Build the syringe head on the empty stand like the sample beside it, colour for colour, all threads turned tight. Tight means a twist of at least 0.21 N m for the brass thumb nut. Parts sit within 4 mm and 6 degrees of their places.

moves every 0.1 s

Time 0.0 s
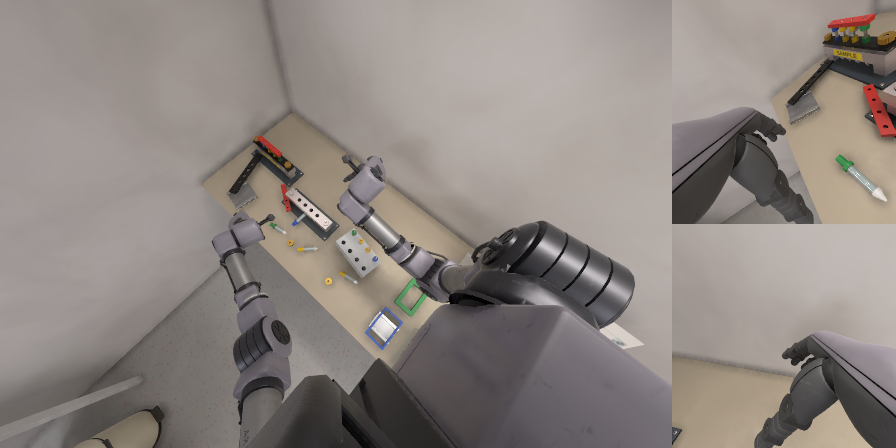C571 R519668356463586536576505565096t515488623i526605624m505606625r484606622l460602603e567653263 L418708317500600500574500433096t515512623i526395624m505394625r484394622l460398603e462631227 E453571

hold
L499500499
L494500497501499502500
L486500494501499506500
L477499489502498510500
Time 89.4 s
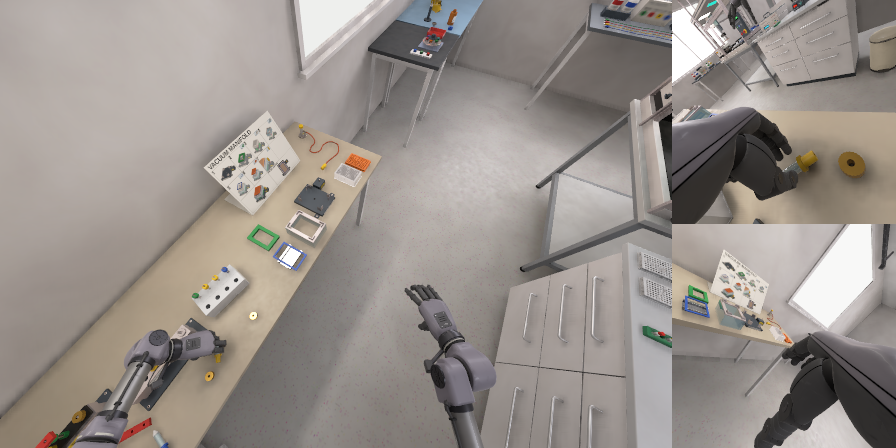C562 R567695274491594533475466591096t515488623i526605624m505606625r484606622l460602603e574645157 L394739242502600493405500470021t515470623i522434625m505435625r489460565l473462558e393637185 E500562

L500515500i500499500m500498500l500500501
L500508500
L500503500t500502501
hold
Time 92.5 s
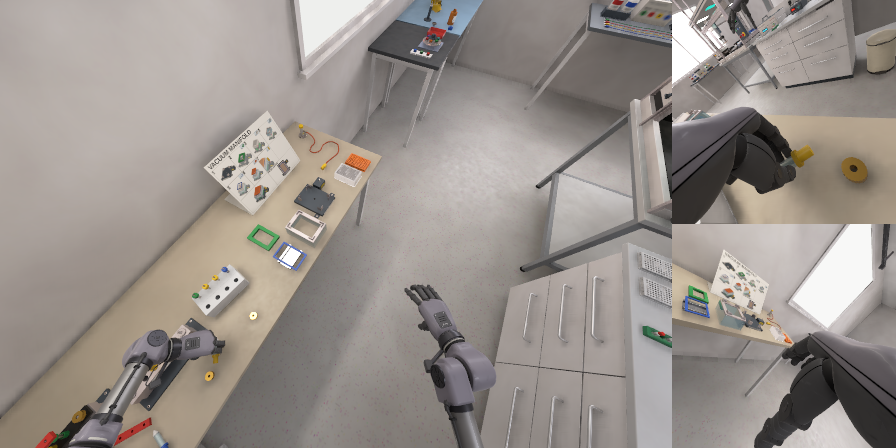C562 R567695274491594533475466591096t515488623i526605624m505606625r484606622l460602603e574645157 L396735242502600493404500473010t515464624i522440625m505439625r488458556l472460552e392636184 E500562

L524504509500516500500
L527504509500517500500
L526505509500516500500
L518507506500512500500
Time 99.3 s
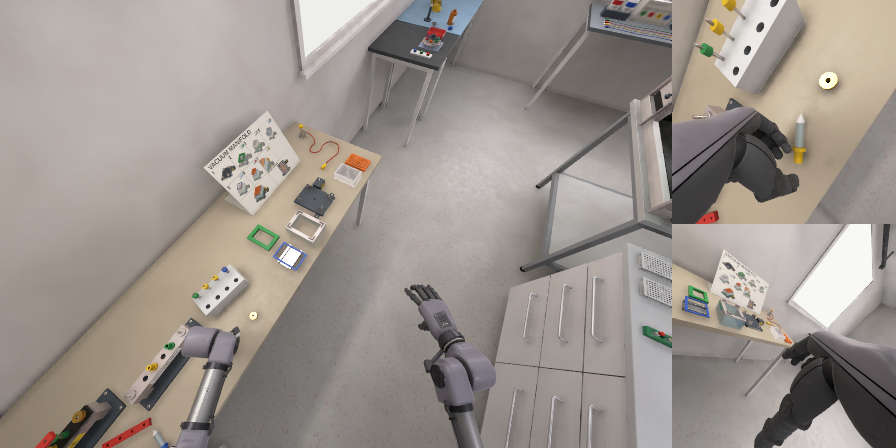C562 R567695274491594533475466591096t515488623i526605624m505606625r484606622l460602603e574645157 L409730241520583448563449442029t515475624i522431625m505431625r489460566l473462559e427652175 E500562

L500499497506483508500
L500499497507483508500
L500499496507483507500
L500498496507483507500
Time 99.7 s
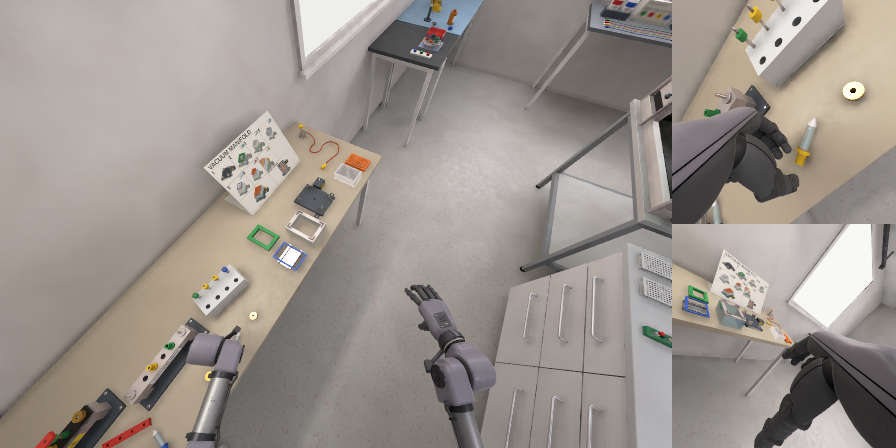C562 R567695274491594533475466591096t515488623i526605624m505606625r484606622l460602603e574645157 L409730240522590462581461456029t515475624i522431625m505431625r489460566l473462559e431651171 E500562

L500498496507484507500
L501499496508484507500
L501499496509484507500
L501499496510484507500
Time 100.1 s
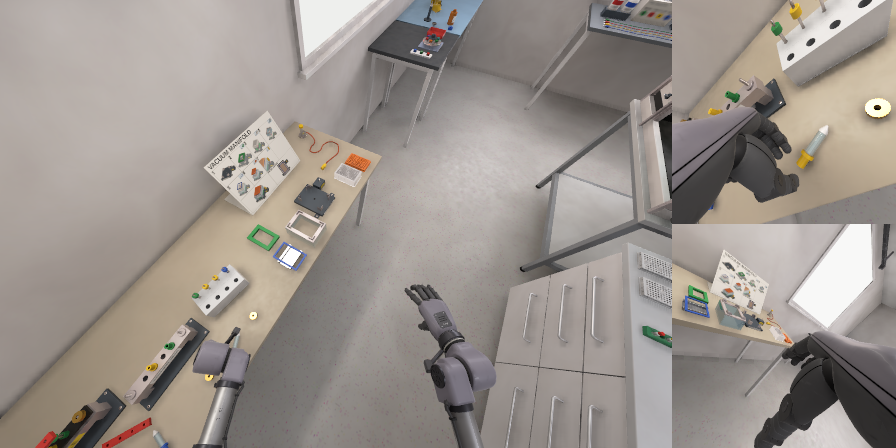C562 R567695274491594533475466591096t515488623i526605624m505606625r484606622l460602603e574645157 L409729239519596478593475472029t515475624i522431625m505431625r489460566l473462559e435650166 E500562

L501499496510484507500
L501499496510485506500
L501499496511485506500
L500499496511485506500
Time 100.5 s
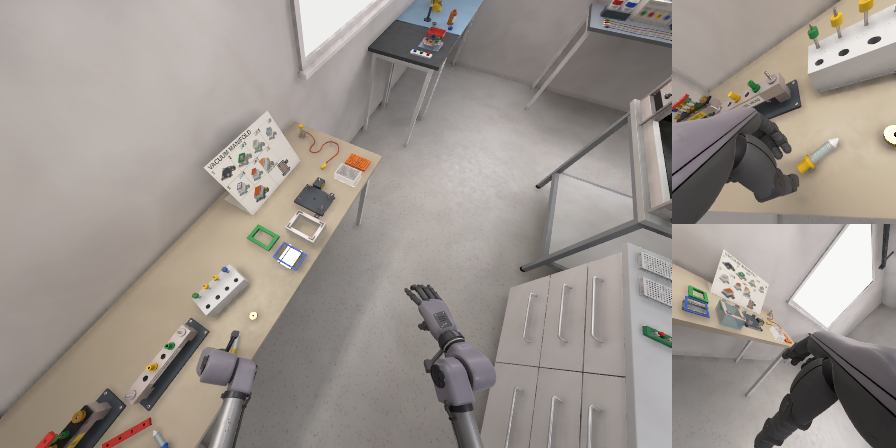C562 R567695274491594533475466591096t515488623i526605624m505606625r484606622l460602603e574645157 L409729238513599497599486491029t515475624i522431625m505431625r489460566l473462559e441649162 E500562

L501500496511485506500
L501500496512485506500
L502500495513486505500
L501500495513486505500
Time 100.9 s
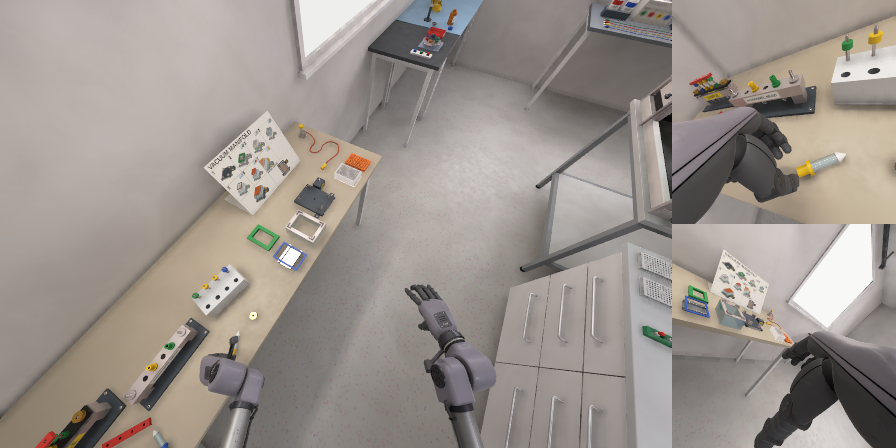C562 R567695274491594533475466591096t515488623i526605624m505606625r484606622l460602603e574645157 L409729237504599516599494510029t515475624i522431625m505431625r489460566l473462559e446648159 E500562

L501500496513487504500
L501500497511489503500
L501500497509492503500
hold
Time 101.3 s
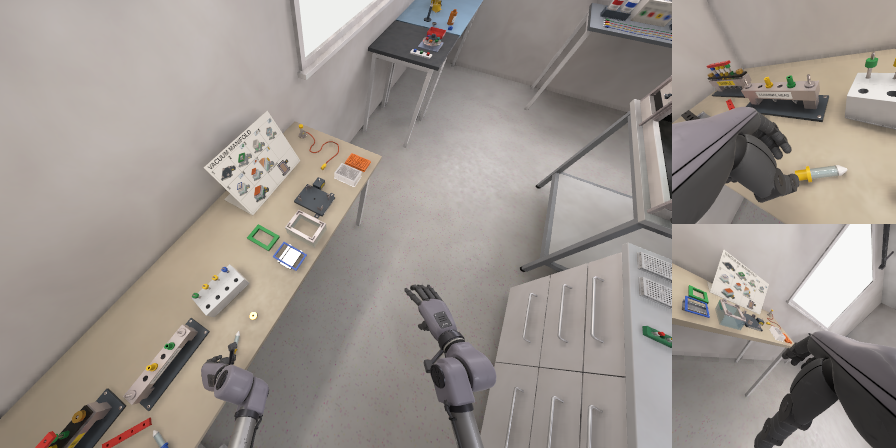C562 R567695274491594533475466591096t515488623i526605624m505606625r484606622l460602603e574645157 L409729236496595530597497524029t515475624i522431625m505431625r489460566l473462559e449646156 E500562

hold
hold
L499499500500500500500
L500499500
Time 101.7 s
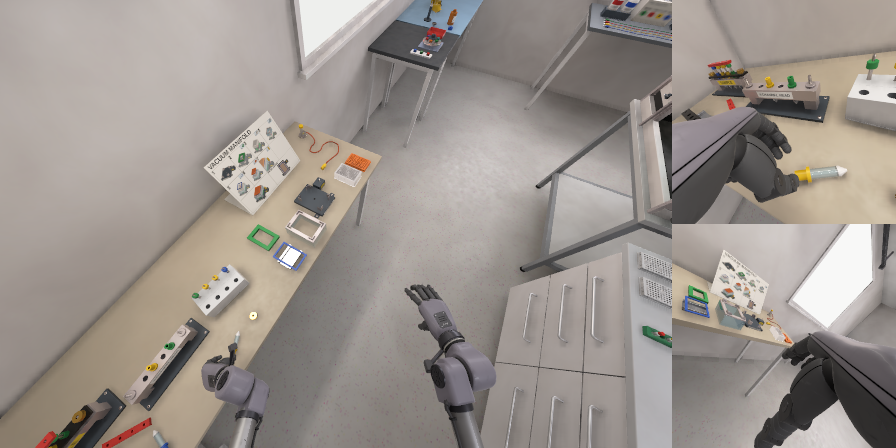C562 R567695274491594533475466591096t515488623i526605624m505606625r484606622l460602603e574645157 L409729236496595531597497524029t515475624i522431625m505431625r489460566l473462559e449646156 E500562

L500503501
L500508501500499500500
L499515503t500499500
L499522504t501495499i500502500m500502500
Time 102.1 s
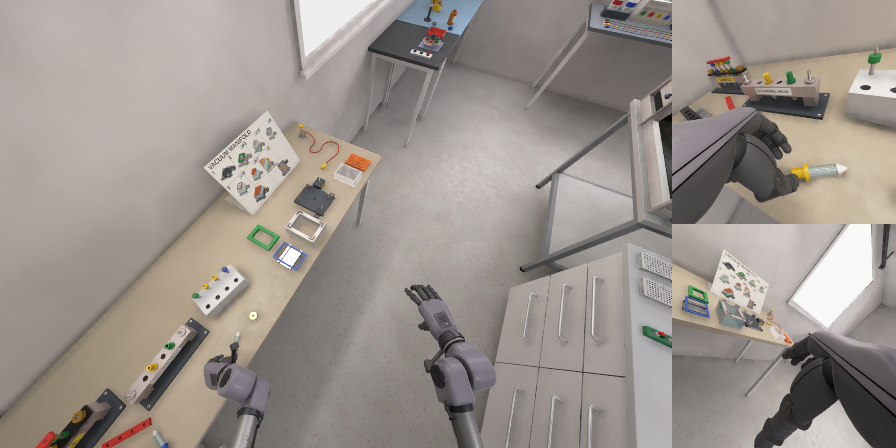C562 R567695274491594533475466591096t515488623i526605624m505606625r484606622l460602603e574645157 L409733237495595531597497525029t515475624i522431625m505431625r489460566l473462559e449647158 E500562

L499524504t500499500i500501500m500501500
L500522503t500498500
L500517502t501493499i500503499m500503499r500500499l500500499
L500511502501500500500t500499500i500501500m500501500r500500501l500499500
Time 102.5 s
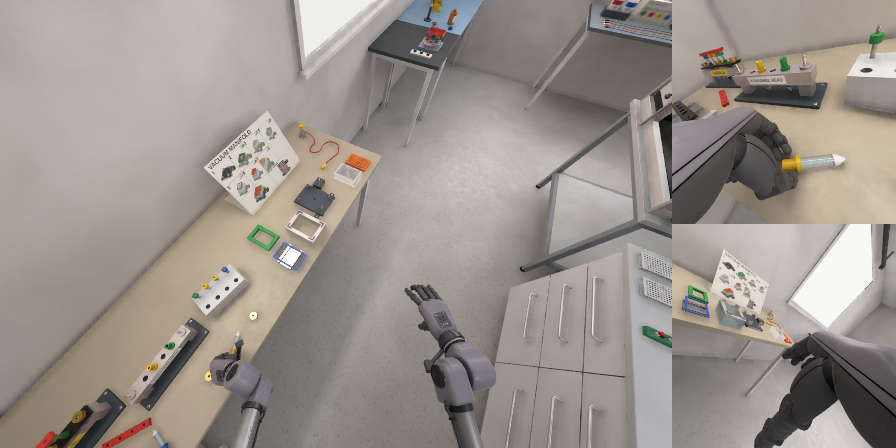C562 R567695274491594533475466591096t515488623i526605624m505606625r484606622l460602603e574645157 L409741238495595531597497525021t515470624i522434625m505433625r489460565l473462559e448650164 E500562

L500505501t500502500i500500501l500500501
Lr500500501l500500501
Lt500503501i500499500m500499501
Lt500500501i500503500m500500501
Lt500496501i499506500m500504501
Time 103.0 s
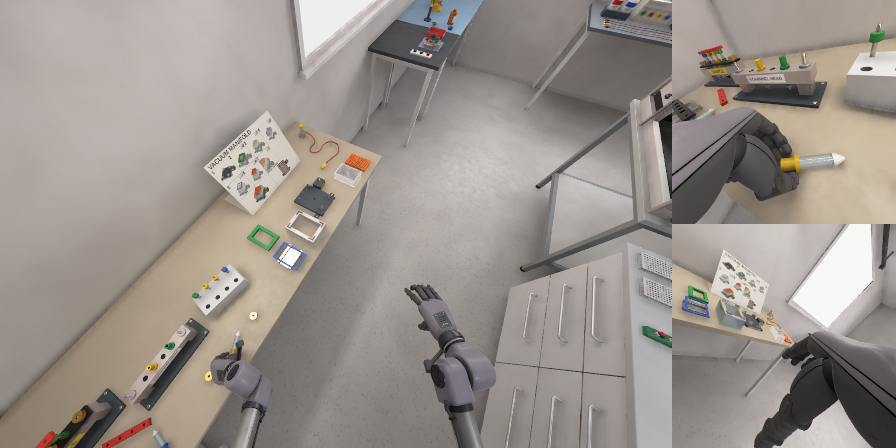C562 R567695274491594533475466591096t515488623i526605624m505606625r484606622l460602603e574645157 L409742239495595531597497525025t515474625i522433625m505434625r489460566l473462560e448650164 E500562

Lt500494500
Lt500494499i499507499m500505500
Lt500494500i499507500m500505500
Lt500497500m500505500
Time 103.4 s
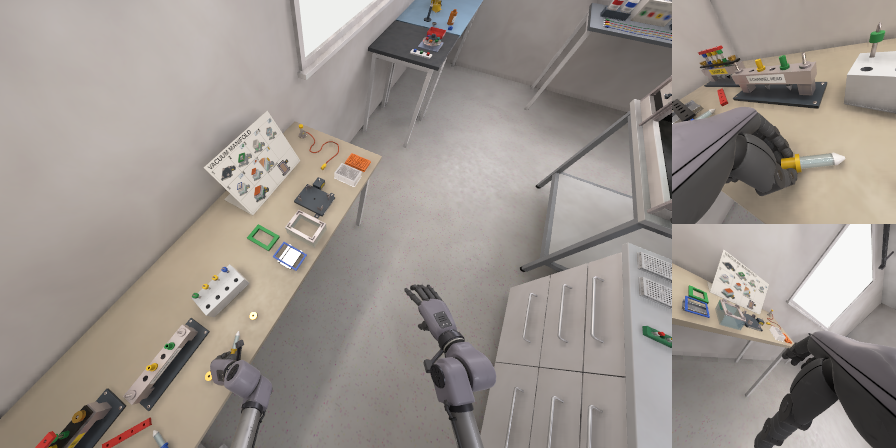C562 R567695274491594533475466591096t515488623i526605624m505606625r484606622l460602603e574645157 L409742239495595531597497525014t515468625i522441626m505439625r489460566l473462560e448650164 E500562

Lt500498499i500501499m500501500
Lt501492497i500503498m500502499r500500498l500500498
Lt502486495i500505497m500504497r500500497
Lt502485495i499507497m500505497r500500497l500500497
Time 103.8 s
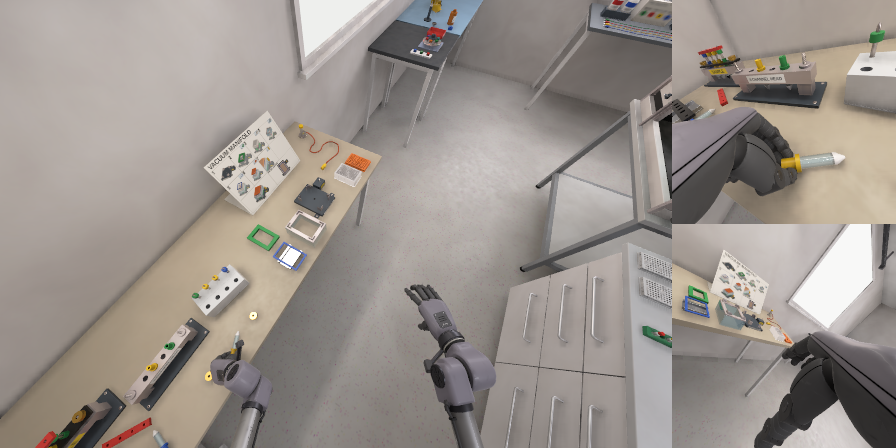C562 R567695274491594533475466591096t515488623i526605624m505606625r484606622l460602603e574645157 L409742239495595531597497525012t515467624i521441625m505440625r489460565l473462558e448650164 E500562

L500500500t501488497i499507498m500505498r500500497
L500497500t500491498i499507498m500503499r500500497l500500498
L500493500r500500497l500500498
L500484500t501491497r500500497l500500498
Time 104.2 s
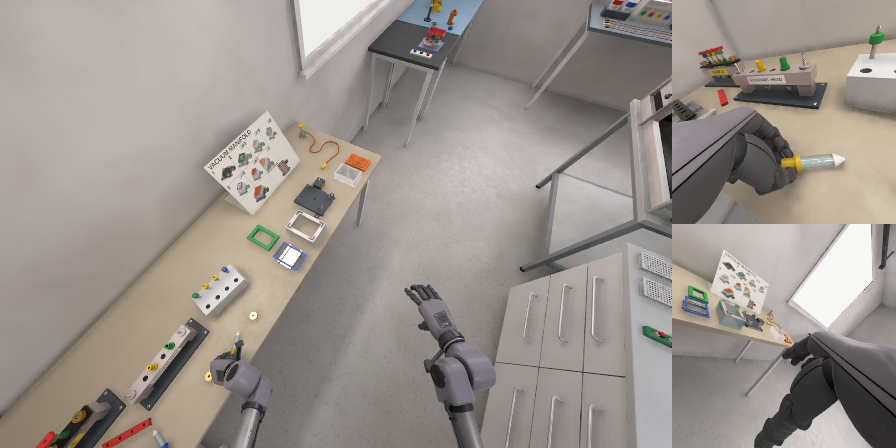C562 R567695274491594533475466591096t515488623i526605624m505606625r484606622l460602603e574645157 L409741239495595532597496525011t514467624i521441625m505440625r489460561l473462556e448650163 E500562

L500477500i500506498r500499497l500500498
L500476500
L500481500r500499498l500499498
L500489500
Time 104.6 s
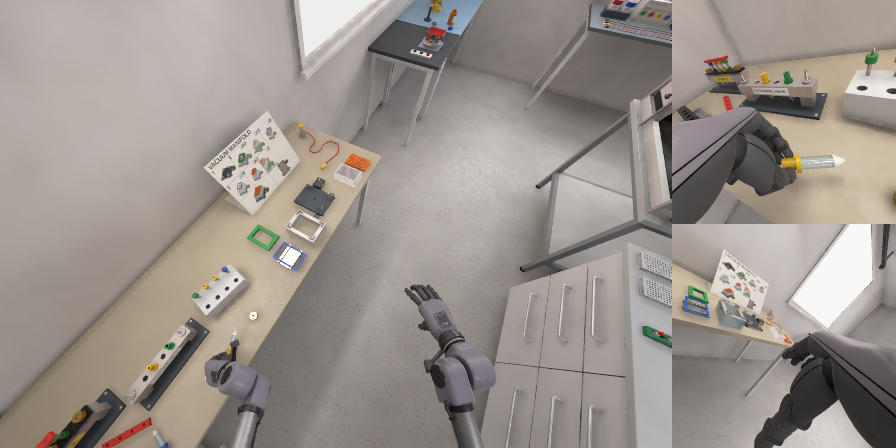C562 R567695274491594533475466591096t515488623i526605624m505606625r484606622l460602603e574645157 L409732239496595531597496525011t515467624i521441625m505440625r488459558l473462553e449648159 E500562

hold
Lr500499499l500499498
L500500500
L499499500499500500500
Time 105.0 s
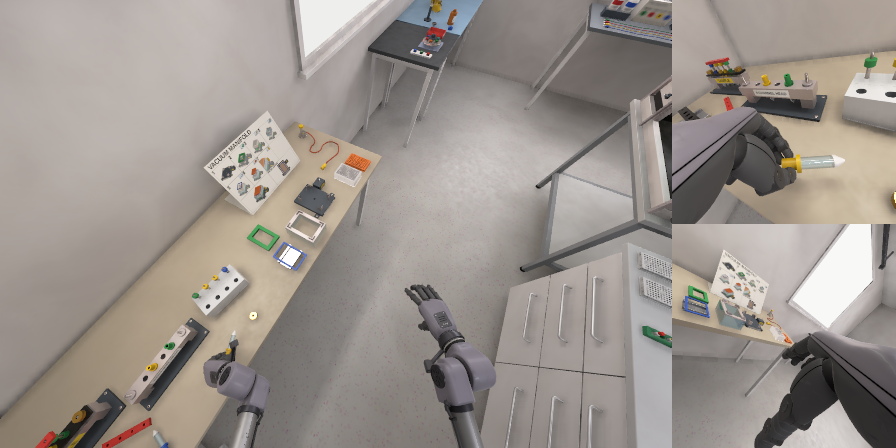C562 R567695274491594533475466591096t515488623i526605624m505606625r484606622l460602603e574645157 L409731239496595531597496525011t515467624i521441625m505440625r488458556l472461551e449648159 E500562

L497493500498501501500
L494484501496502502500
L489471501492504504500
L484462502488506506500
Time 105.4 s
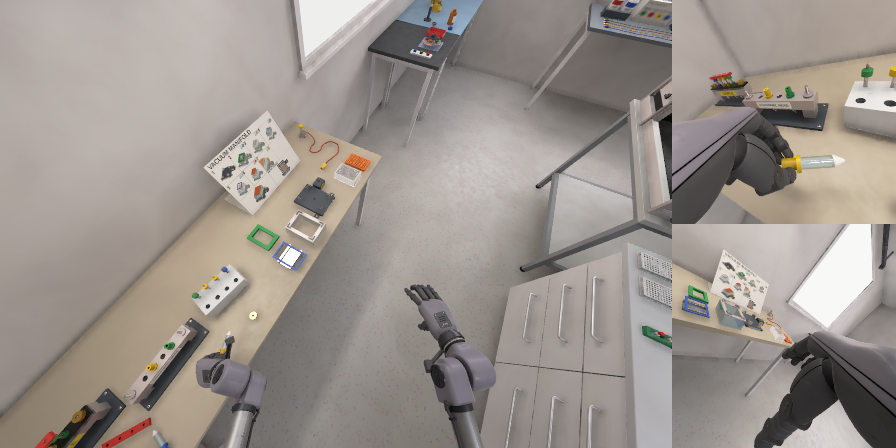C562 R567695274491594533475466591096t515488623i526605624m505606625r484606622l460602603e574645157 L405722239493597523598502521011t515467624i521441625m505440625r488458556l472461551e447647158 E500562

L480460503485507507500
L479462503484508508500t502488497i499507498m500504499r500499499l500499500
L479466503484508508500t502487496m500505498
L479471502484508508500t502486496i499508497
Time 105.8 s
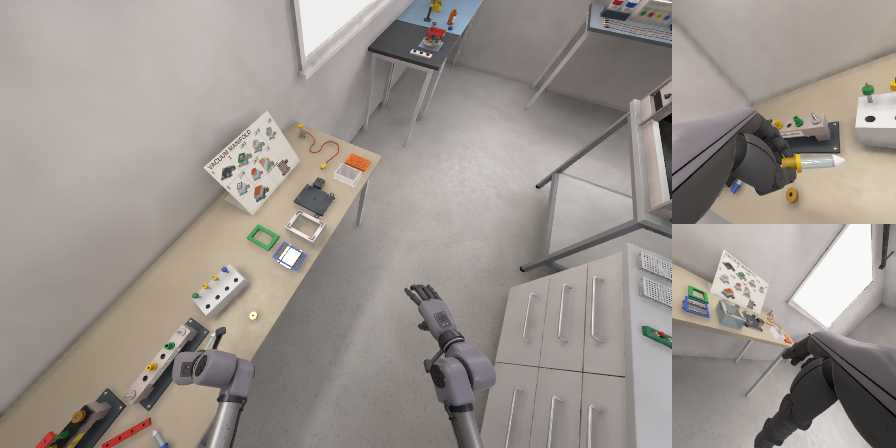C562 R567695274491594533475466591096t515488623i526605624m505606625r484606622l460602603e574645157 L396707239484599502598516507011t515466624i521441626m505440625r488457555l472460551e441648159 E500562

L479475503484508509500
L479479503484508509500
L479482502484508508500
L479484502484508508500t502491497i499506498m500503499
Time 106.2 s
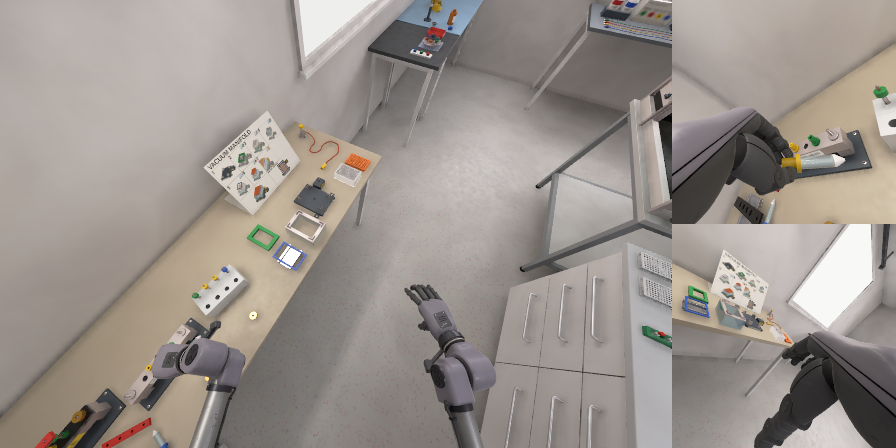C562 R567695274491594533475466591096t515488623i526605624m505606625r484606622l460602603e574645157 L387698239472594482596527491010t515466624i521441625m505440625r488457555l472460551e433649164 E500562

L479487502484508508500
L479489502484508509500
L479492502484508508500
L480495501484508508500
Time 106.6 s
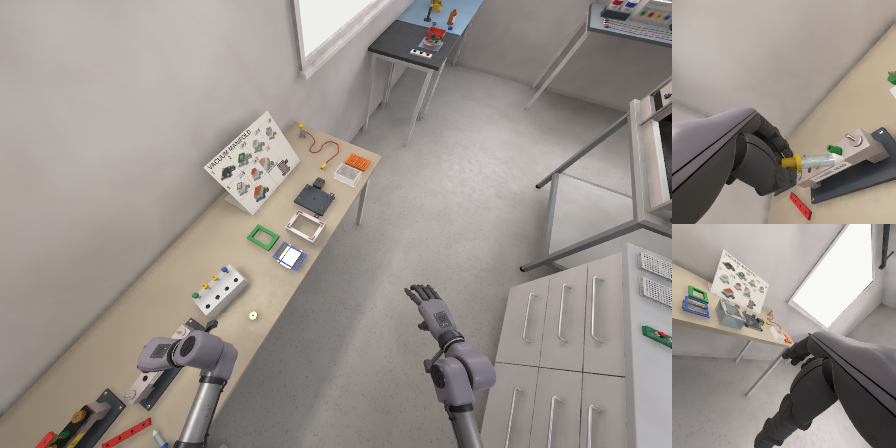C562 R567695274491594533475466591096t515488623i526605624m505606625r484606622l460602603e574645157 L378694239458584465590533472011t515467624i521441625m505440625r488457555l472460551e426649167 E500562

L479497502484508508500
L479499502484508508500
L479502501484508509500
L479506501484508509500
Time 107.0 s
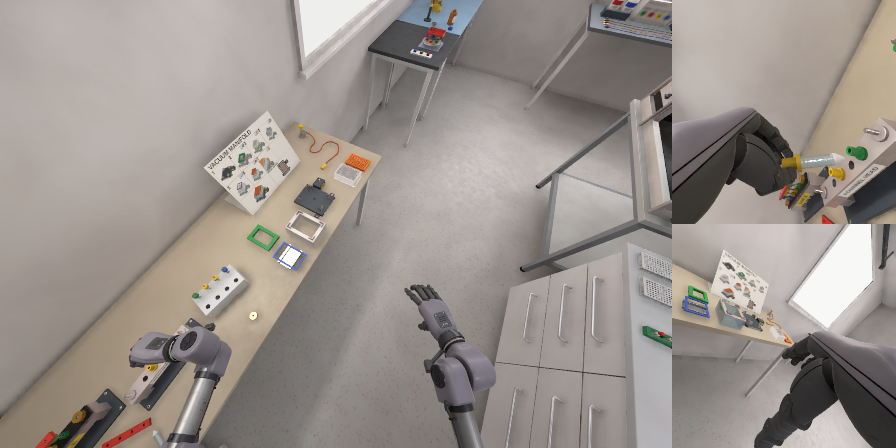C562 R567695274491594533475466591096t515488623i526605624m505606625r484606622l460602603e574645157 L369693239444568453582535454011t515467624i521441625m505440625r488457555l472460551e421649171 E500562

L480511501484508508500
L479515501484508507500
L480520500485508507500
L482523500487508507500
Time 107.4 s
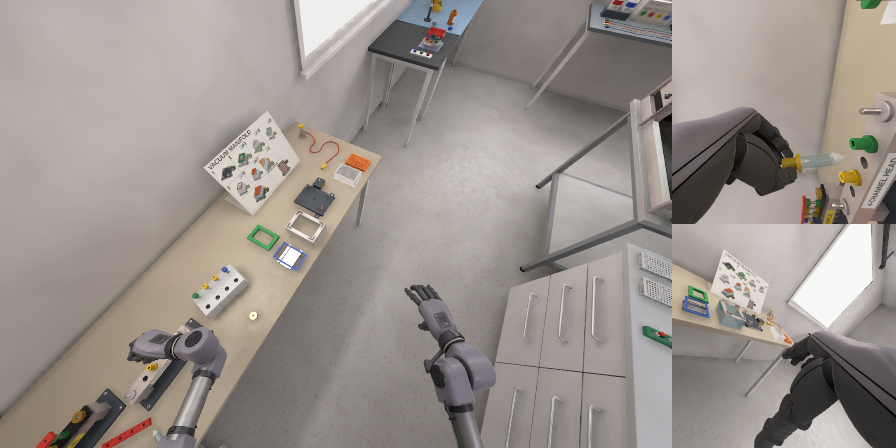C562 R567695274491594533475466591096t515488623i526605624m505606625r484606622l460602603e574645157 L359699239432550446572531438011t515467624i521441625m505440625r488457555l472460551e420650175 E500562

L487521499490506505500t501489497i499507498m500504499
L492515500493504503500t501487496i499508497m500505498
L496507500t501489497m500504499
Lt501491498i499507498m500503499
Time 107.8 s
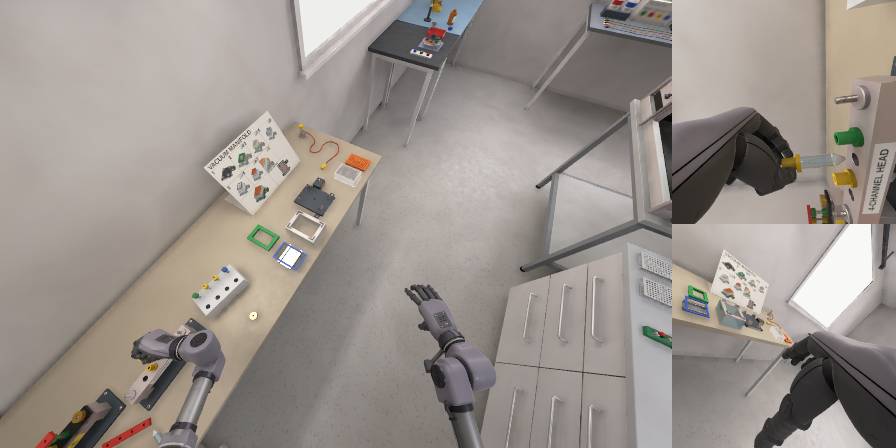C562 R567695274491594533475466591096t515488623i526605624m505606625r484606622l460602603e574645157 L356704239427542446567529432011t515467624i521442625m505440625r488457555l472460551e420651178 E500562

hold
L500500500500500500500i500506498
hold
hold
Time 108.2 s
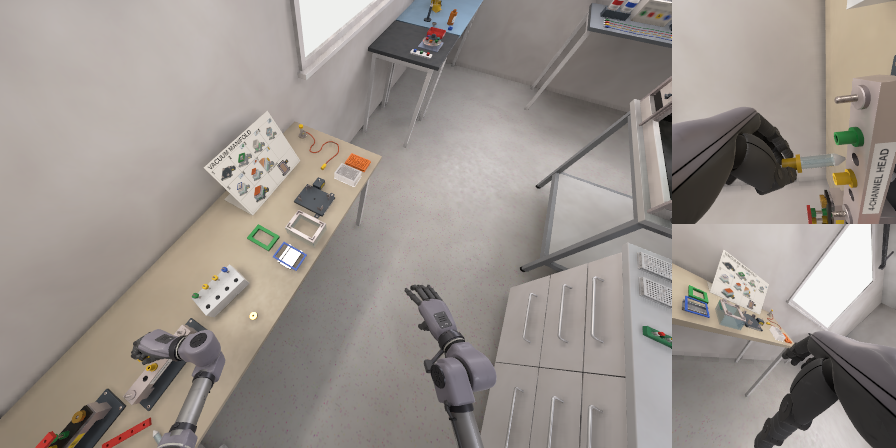C562 R567695274491594533475466591096t515488623i526605624m505606625r484606622l460602603e574645157 L356704239427542446567528432011t515467625i521442625m505440625r488457555l472460551e420651178 E500562

L500501500
L500502501499500500500
L501504501498500501500
L501506500
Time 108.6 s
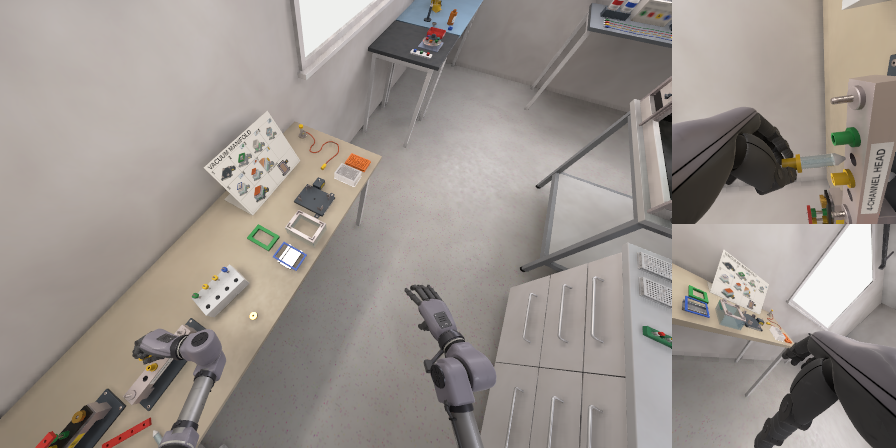C562 R567695274491594533475466591096t515488623i526605624m505606625r484606622l460602603e574645157 L356706239427541445567528431011t515467625i521442625m505440625r488457555l472460551e421651179 E500562

L500509499499500501500
L500512500
L500515500
L501516500
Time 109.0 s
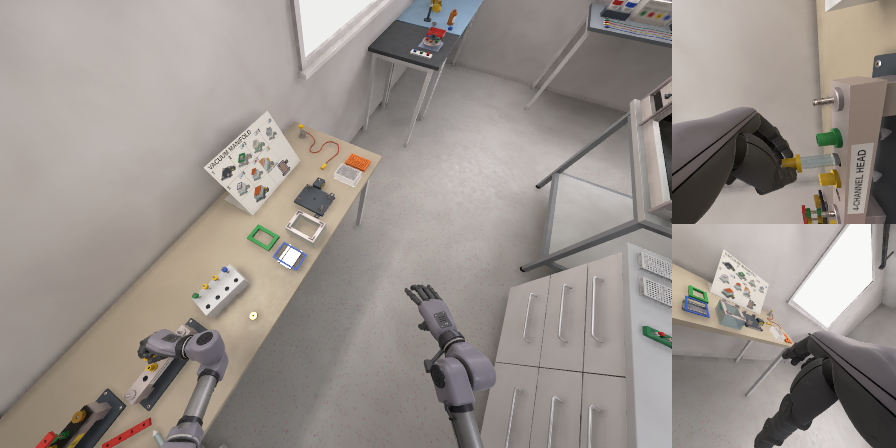C562 R567695274491594533475466591096t515488623i526605624m505606625r484606622l460602603e574645157 L356711239427540445567528431011t515467625i521442625m505440625r488457555l472460551e422653182 E500562

L500519500
L500521500
L500521500
L500520500
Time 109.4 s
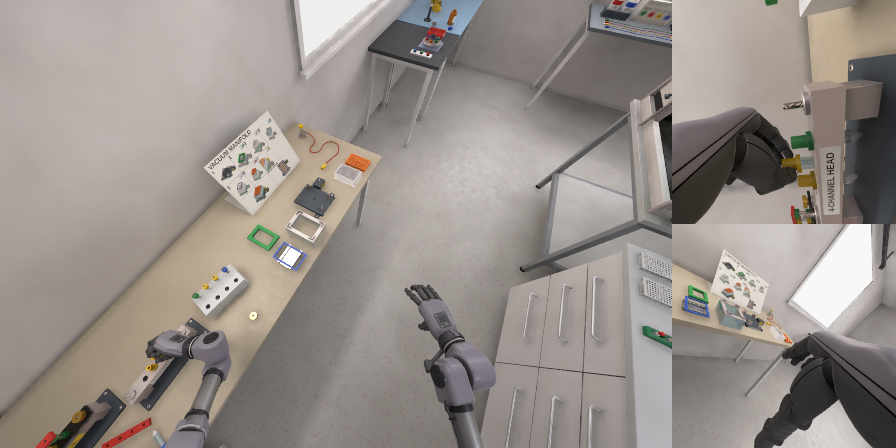C562 R567695274491594533475466591096t515488623i526605624m505606625r484606622l460602603e574645157 L356719239427540445567528431011t515467625i521442625m505440625r488457555l472460551e424654187 E500562

L500515500
L500509501
L500504500
hold
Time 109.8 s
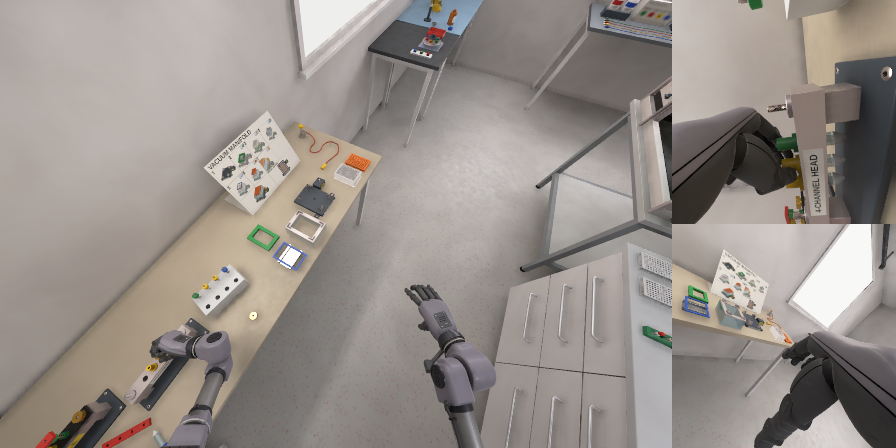C562 R567695274491594533475466591096t515488623i526605624m505606625r484606622l460602603e574645157 L356723239427540445567528431011t515467625i521442625m505440625r488457555l472460551e425655191 E500562

hold
Lt501495498i500503499m500501499
Lt500501500i500501500m500501500
Li500499500m500499500
hold
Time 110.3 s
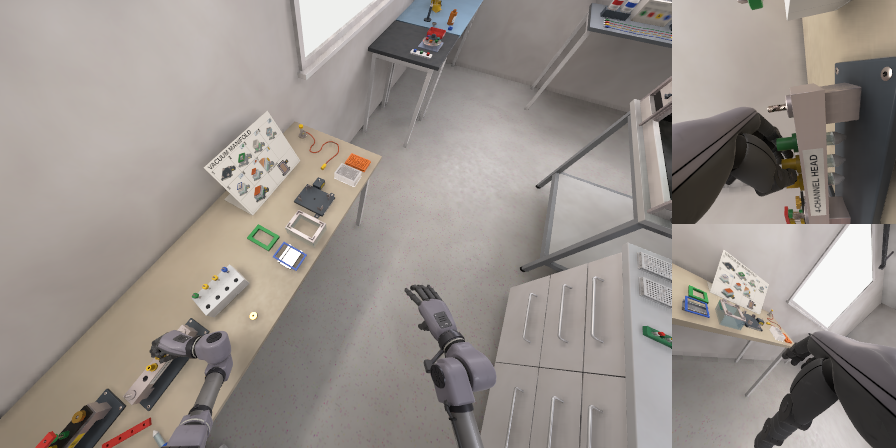C562 R567695274491594533475466591096t515488623i526605624m505606625r484606622l460602603e574645157 L356723239427540445567528431014t514469625i522441626m505439625r488457555l472460551e425655190 E500562

Lt501500500i500499500m500499500
Lt500501500i500499500m500499500
Lt500505500i501495500m500495500r500500501
Li501494500m500493500r500502505l500501504
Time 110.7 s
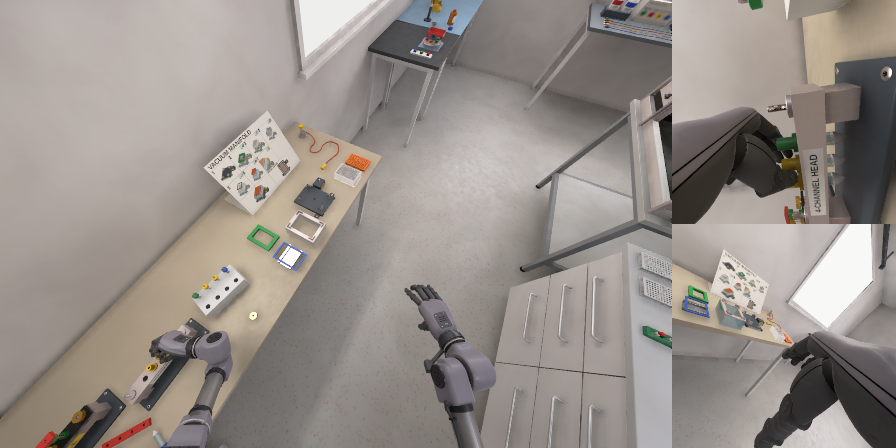C562 R567695274491594533475466591096t515488623i526605624m505606625r484606622l460602603e574645157 L356723239427540445567528431020t515471625i522437625m505436625r488457556l472460551e425655190 E500562

Lt500503500m500496500r500501505l501503505
Lm500499500r500501505l501502506
Lm500501500r500501505l500501504
Lr500501505l500500503
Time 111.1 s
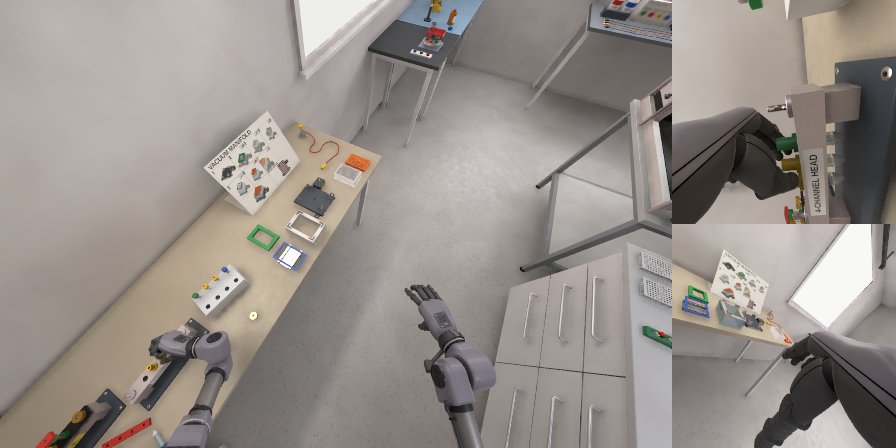C562 R567695274491594533475466591096t515488623i526605624m505606625r484606622l460602603e574645157 L356723239427540445567528431025t514473625i522434626m505433625r489459563l473462558e425655190 E500562

Lr500501504l500500502
hold
hold
L500496500
L500492500
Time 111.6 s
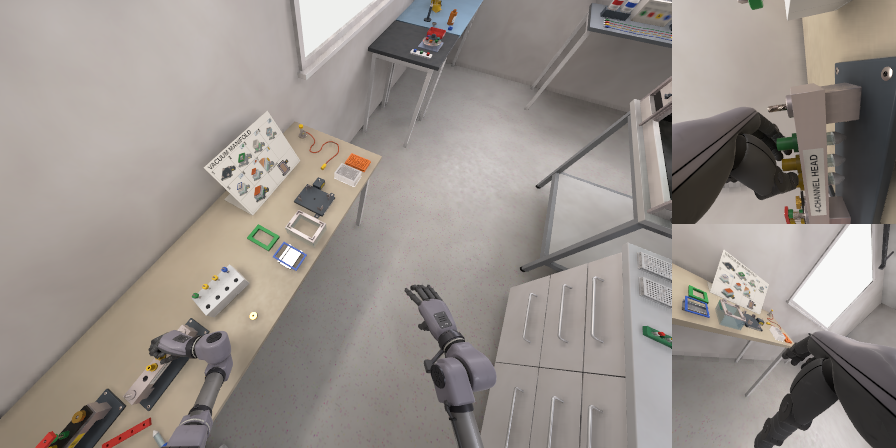C562 R567695274491594533475466591096t515488623i526605624m505606625r484606622l460602603e574645157 L356722239427540445567528431025t514473625i522434626m505434625r489460566l473462559e425655190 E500562

L499486499502499499500
L499481499504497498500i500499500m500499500
L498481499507495497500t501502500i500497500m500497500
L498485498510492495500
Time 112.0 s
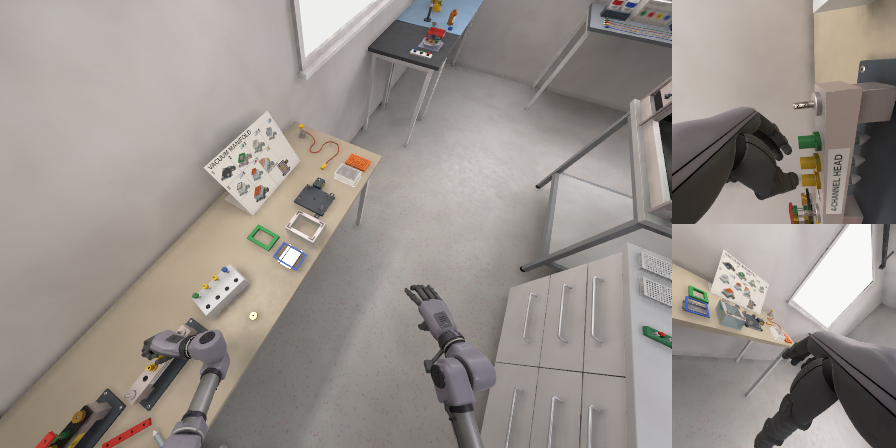C562 R567695274491594533475466591096t515488623i526605624m505606625r484606622l460602603e574645157 L356716238430545444570530436026t515474625i522433626m505432625r489460566l473462559e423654185 E500562

L497489498513490494500
L497491497514489494500
L497492497515489494500
L497492497515489493500
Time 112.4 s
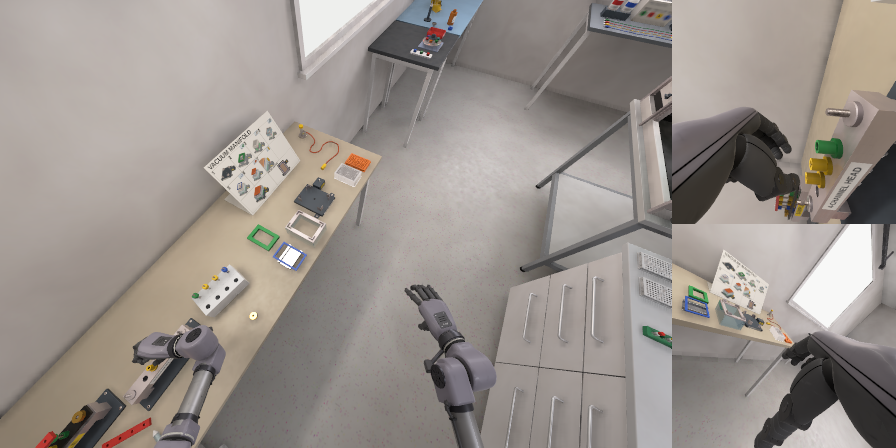C562 R567695274491594533475466591096t515488623i526605624m505606625r484606622l460602603e574645157 L355712237443562446582534453030t515475625i522431626m505431625r489460566l473462559e419652182 E500562

L496493496515489493500
L497493497515489493500
L497493497513490494500
L497493497512491494500
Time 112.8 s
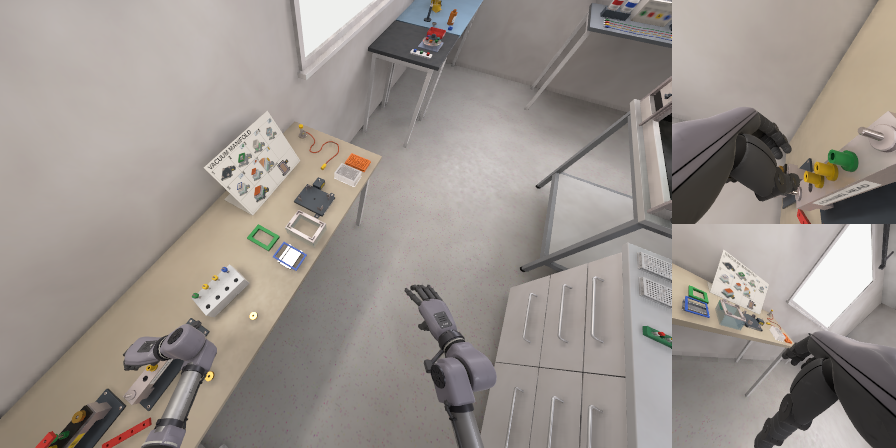C562 R567695274491594533475466591096t515488623i526605624m505606625r484606622l460602603e574645157 L355710236458578453591533474030t515475625i522431626m505431625r489460566l473462559e413648178 E500562

L498495498510493496500
L499497498506495497500
L500499499503497499500
L499499500
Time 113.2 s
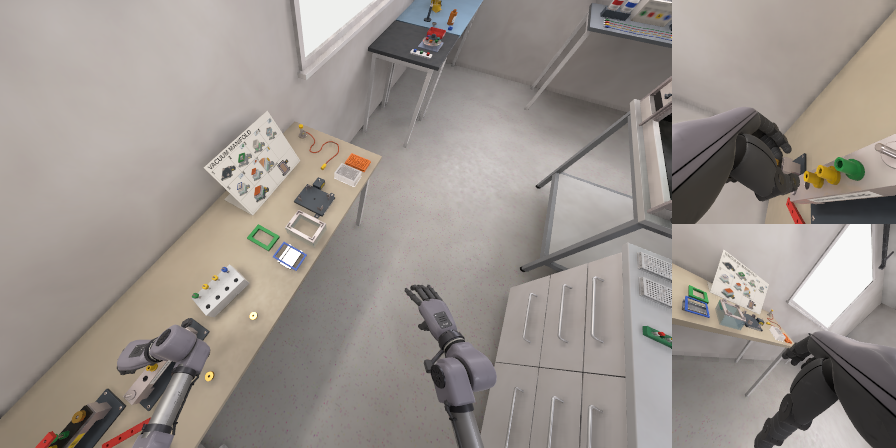C562 R567695274491594533475466591096t515488623i526605624m505606625r484606622l460602603e574645157 L354709236465584459594531484030t515475625i522431626m505431625r489460566l473462559e409646177 E500562

L500500500500500500500
L500500500
B500500501
B502500508
B505498521
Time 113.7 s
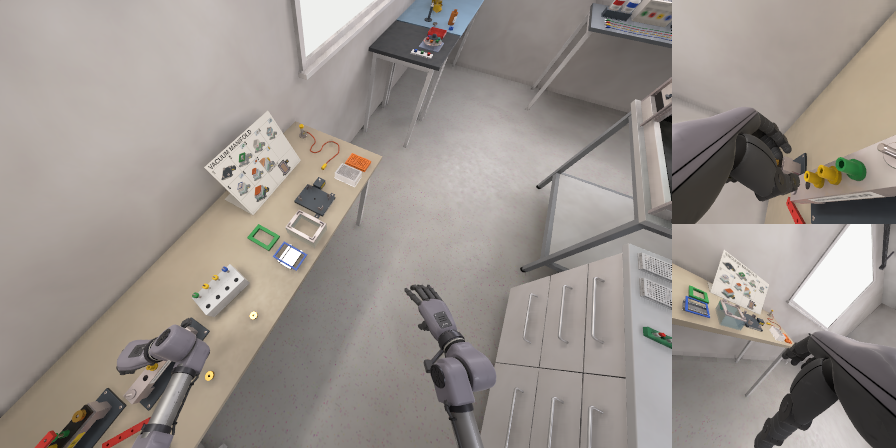C562 R567695274491594533474466590096t515488623i526605624m505606625r484606622l460602603e574645157 L354709235465584459594531485030t515475625i522431626m505431625r489460566l473462559e409646176 E500562

B510497536
B514496550
B517496561
B519495569
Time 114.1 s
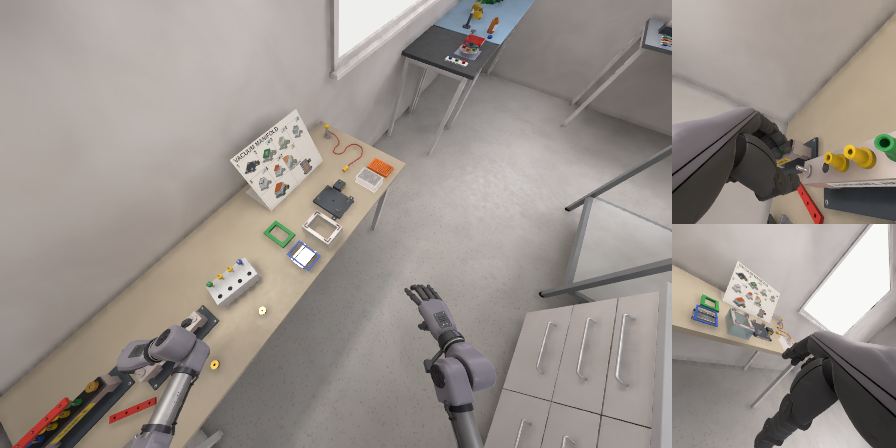C562 R562691276491594533474466590096t515488623i526605624m505606625r484606622l460602603e570641159 L349705235466584458594531486030t515475625i522431626m505431625r489460566l473462559e405642177 E500562

B520495573
B521495577
B520495574
B519495569
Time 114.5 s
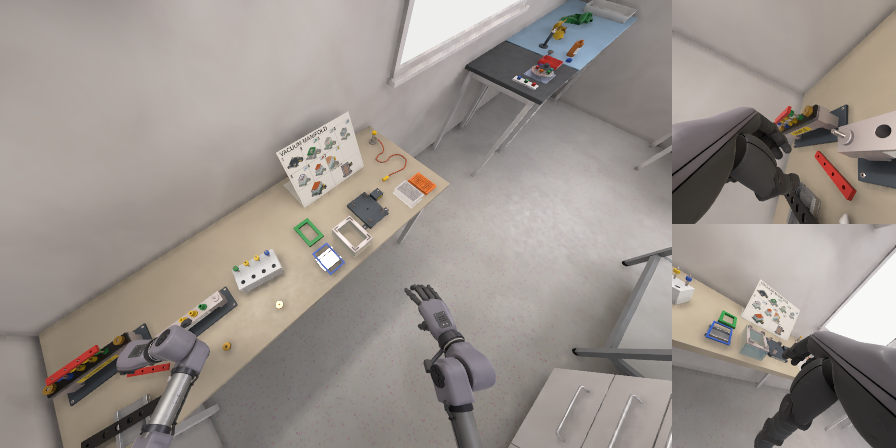C561 R562687281490594533473466590096t515488623i526605624m505606625r484606622l460602603e570638164 L349701238466584458594531487030t515475625i522431626m505431625r489460566l473462559e406638180 E500562

B516496559
B513496549
B509497535
B505498520
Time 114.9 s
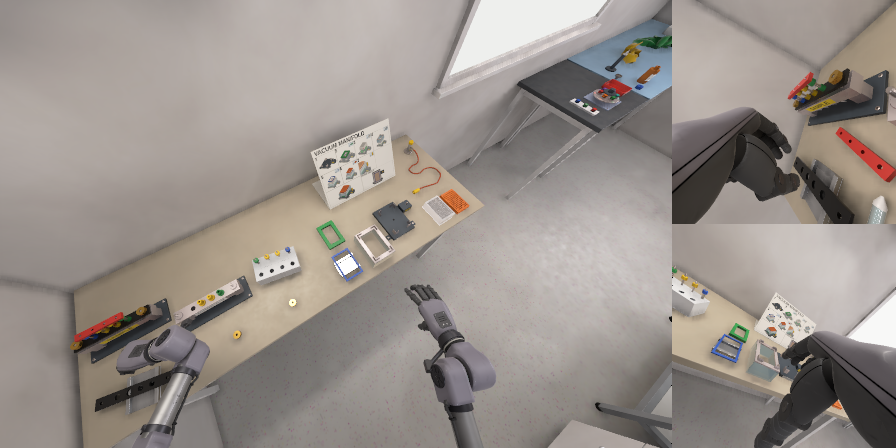C562 R563689276491594533475466591096t515488623i526605624m505606625r484606622l460602603e570639159 L350703238465584459594531484030t515475625i522431626m505431625r489460566l473462559e405640179 E500562

hold
hold
hold
hold
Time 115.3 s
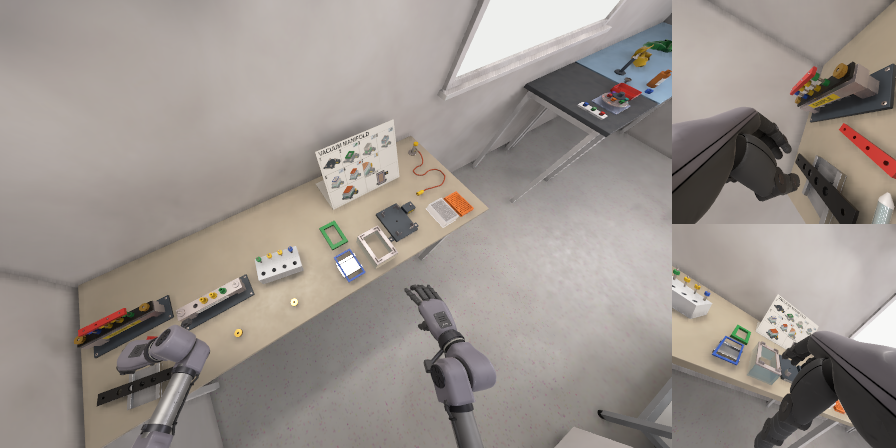C562 R565691275491594533475466591096t515488623i526605624m505606625r484606622l460602603e571641158 L352705237465584459594531484030t515475625i522431626m505431625r489460566l473462559e407642178 E500562

hold
L501504500502497499500
L503508501505494497500
L505513501509491495500
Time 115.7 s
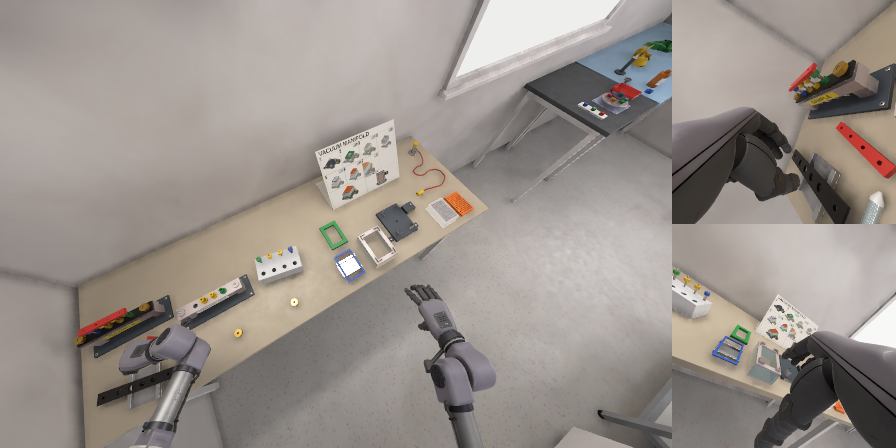C562 R565691275491594533475466591096t515488623i526605624m505606625r484606622l460602603e571641158 L353708237470587461595529491030t515475625i522431626m505431625r489460566l473462559e407643179 E500562

L505516502511489493500
L506518502512487492500
L506518502513486492500
L507518501512486493500
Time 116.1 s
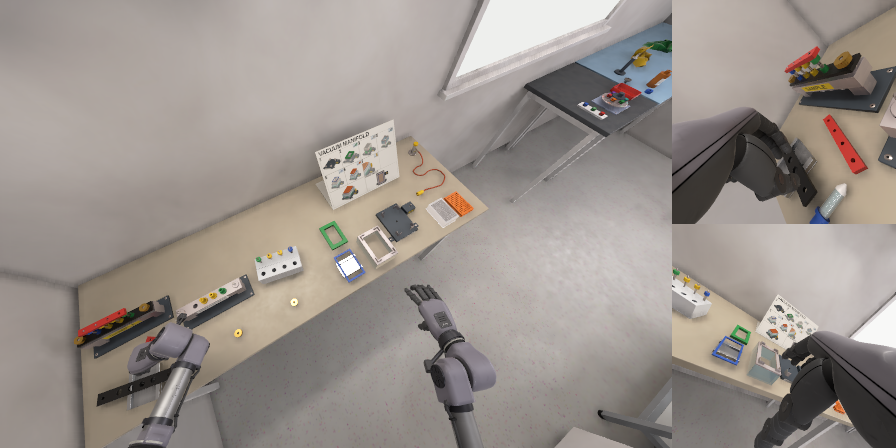C562 R565691275491594533475466591096t515488623i526605624m505606625r484606622l460602603e571641158 L356715238486595473597519514030t515475625i522431626m505431625r489460566l473462559e407643180 E500562

L507519500512487493500
L507519501512487492500
L506518501512487492500
L505514501510489494500
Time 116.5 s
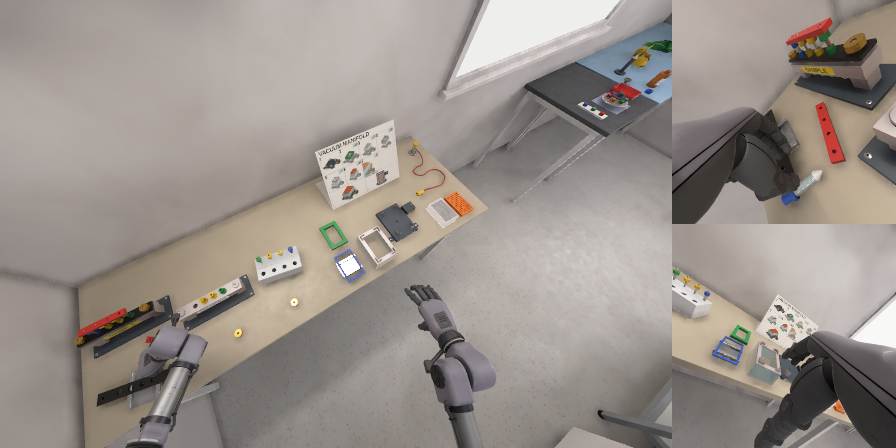C562 R565691275491594533475466591096t515488623i526605624m505606625r484606622l460602603e571641158 L359723239500599489594504534030t515475625i522431626m505431625r489460566l473462559e406643181 E500562

L504510500507492496500
L502506500
L500502500501499499500
hold
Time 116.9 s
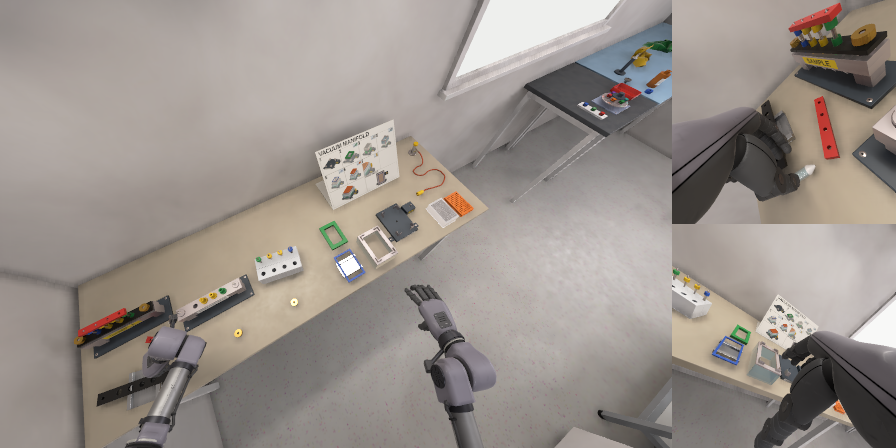C562 R565691275491594533475466591096t515488623i526605624m505606625r484606622l460602603e571641158 L360726239503600493592500539030t515475625i522431626m505431625r489460566l473462559e406643181 E500562

hold
L500505500
L500511500t500499500i500501500m500501500
L500519500
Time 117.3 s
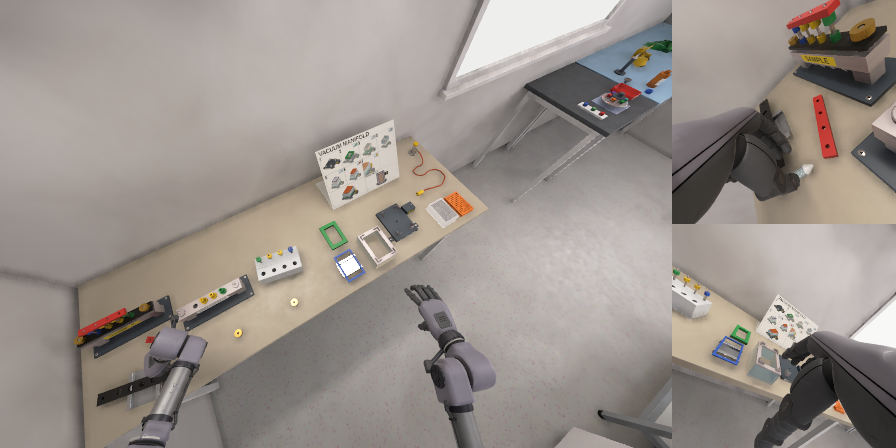C562 R565691275491594533475466591096t515488623i526605624m505606625r484606622l460602603e571641158 L360728239503600493592500539029t515475625i522431626m505431625r489460566l473462559e407643182 E500562

L500524499
L500524499m500501500
L500521499
L500513499
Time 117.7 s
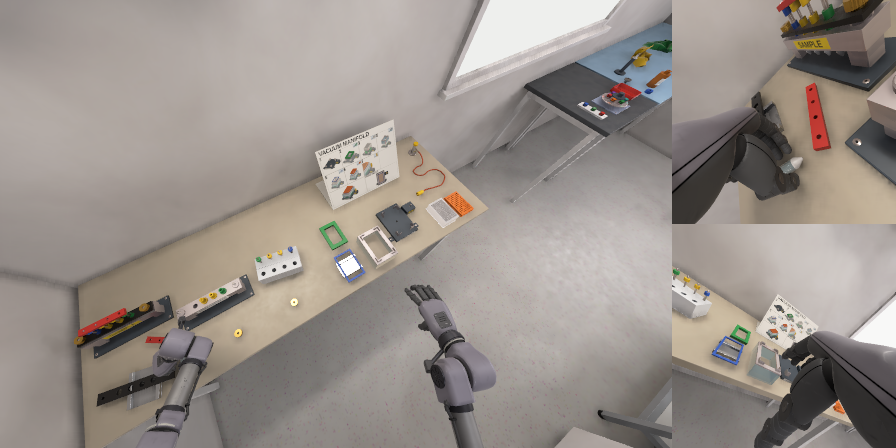C562 R565691275491594533475466591096t515488623i526605624m505606625r484606622l460602603e571641158 L360738239503600493592500539028t515474625i522432626m505432625r489460566l473462559e411647187 E500562

L500508499
hold
L500501500
hold
Lt500495500i500504500m500503500
